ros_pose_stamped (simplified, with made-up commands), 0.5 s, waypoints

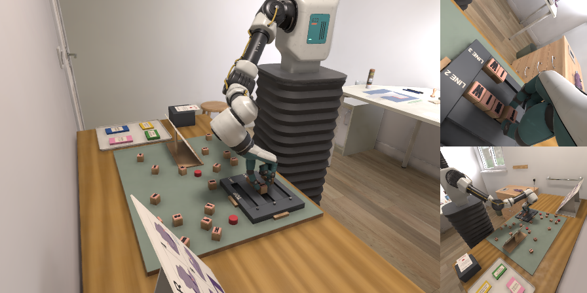R 482 -380 59, 25 5 -97, -16 99 1, 9, tips 15 30 124, 16 63 125, 6 45 62, -10 43 56, -22 41 51. Base. Camera 1138 -700 534, -86 25 -44, 27 96 2
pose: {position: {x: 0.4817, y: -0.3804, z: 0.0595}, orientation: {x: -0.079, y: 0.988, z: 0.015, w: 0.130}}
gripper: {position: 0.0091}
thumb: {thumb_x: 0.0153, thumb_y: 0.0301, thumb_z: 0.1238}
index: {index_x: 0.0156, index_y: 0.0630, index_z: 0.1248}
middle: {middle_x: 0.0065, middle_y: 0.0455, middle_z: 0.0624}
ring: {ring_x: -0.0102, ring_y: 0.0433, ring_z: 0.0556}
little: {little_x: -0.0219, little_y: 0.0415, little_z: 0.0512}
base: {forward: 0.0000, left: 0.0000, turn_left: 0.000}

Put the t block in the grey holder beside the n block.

pose: {position: {x: 0.4792, y: -0.3811, z: 0.0520}, orientation: {x: -0.079, y: 0.988, z: 0.015, w: 0.130}}
gripper: {position: 0.0000}
thumb: {thumb_x: 0.0173, thumb_y: 0.0431, thumb_z: 0.1208}
index: {index_x: 0.0174, index_y: 0.0510, index_z: 0.1210}
middle: {middle_x: 0.0065, middle_y: 0.0456, middle_z: 0.0624}
ring: {ring_x: -0.0105, ring_y: 0.0427, ring_z: 0.0557}
little: {little_x: -0.0215, little_y: 0.0414, little_z: 0.0512}
